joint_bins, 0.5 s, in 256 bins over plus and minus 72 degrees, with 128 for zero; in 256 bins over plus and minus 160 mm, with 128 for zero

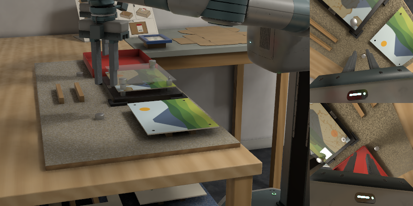R joints 113 32 -110 91 -71 83 10, 650 -189 107, 0 0 -100, 69 -72 0, 37. L joints 102 32 -93 81 99 -95 -81, 692 203 106, 0 0 -100, -77 64 0, 37. Torso joints 580. Base. Camera 882 1459 452, -24 -92 -31, -97 26 -1

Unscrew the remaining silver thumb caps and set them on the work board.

141 125 119 154 134 114 236 73 126 125 134 139 127 126 68 74 127 128 128 128
